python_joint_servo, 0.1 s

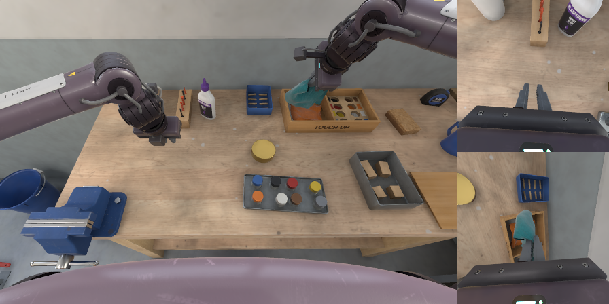R joints 110 48 -109 92 -63 -9 44, 645 -251 214, 52 0 -86, 86 -1 52, 3. L joints 81 49 -85 110 -80 -23 148, 511 182 106, 33 0 -94, -1 -100 0, 16. Torso joints 790. Base. Head 0 56. Camera 128 -1 608, 55 0 -83, 0 -100 0
right.servo_j([1.917, 0.836, -1.894, 1.613, -1.101, -0.154, 0.767])
right.gripper.move(0.003)
left.servo_j([1.414, 0.854, -1.486, 1.919, -1.388, -0.404, 2.578])
left.gripper.move(0.016)
torso.move(0.790)
base.move(0.000, 0.000, 0.000)
head.move(-0.001, 0.978)

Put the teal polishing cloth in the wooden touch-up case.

right.servo_j([1.920, 0.837, -1.935, 1.545, -1.036, -0.139, 0.702])
right.gripper.move(0.000)
left.servo_j([1.413, 0.854, -1.487, 1.918, -1.387, -0.405, 2.577])
